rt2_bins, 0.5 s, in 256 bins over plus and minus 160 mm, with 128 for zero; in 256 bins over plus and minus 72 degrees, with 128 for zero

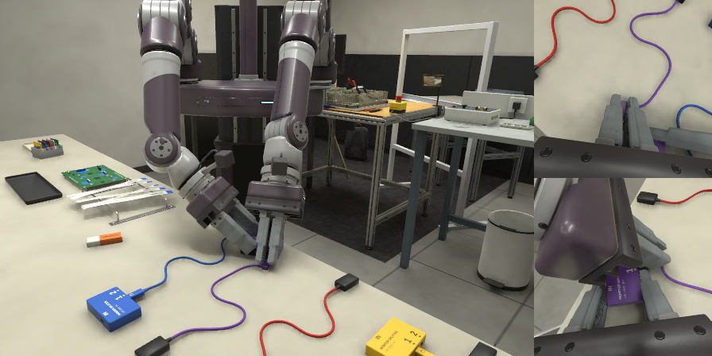R 545 52 24, 17 73 -66, 97 -23 -1, 44. L 601 80 19, 58 -14 -80, -23 -97 0, 9. Camera 1164 95 344, -95 -3 -31, -3 100 1

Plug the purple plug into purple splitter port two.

0 128 128 128 128 128 128 163 125 129 133 128 128 128 255
